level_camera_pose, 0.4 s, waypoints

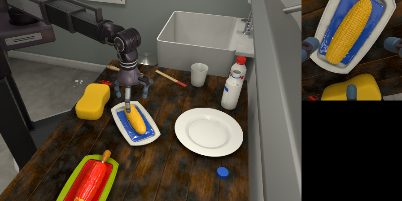R -75 603 747, 0 100 0, -90 0 -44, 101, tips 0 -59 147, 51 29 146, -51 29 147. Camera 741, 0 63 78, 100 -1 0
R481651437500600500410500456101t500500500i500500500m500500500

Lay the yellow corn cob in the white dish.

R481646437500600500410500456102i500500501
